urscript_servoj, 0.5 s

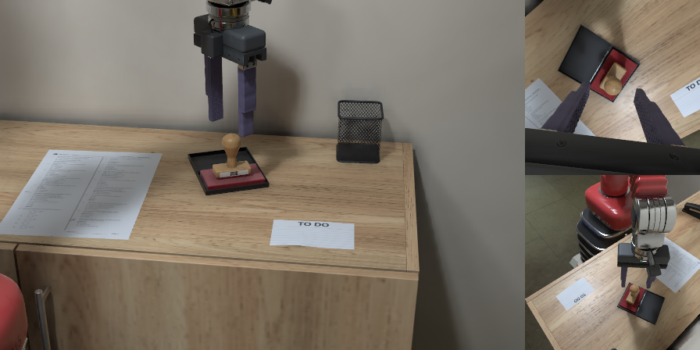R joints -56 37 77 0 66 8, 389 541 115, 0 0 -100, 74 -68 0, 70. Camera 607 -764 706, -11 88 -46, 99 13 0
servoj([-0.9723, 0.6391, 1.3486, -0.0001, 1.1481, 0.1466])
rq_move(116)

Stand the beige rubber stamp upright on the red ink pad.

servoj([-0.9716, 0.6090, 1.2859, 0.0000, 1.2447, 0.1459])
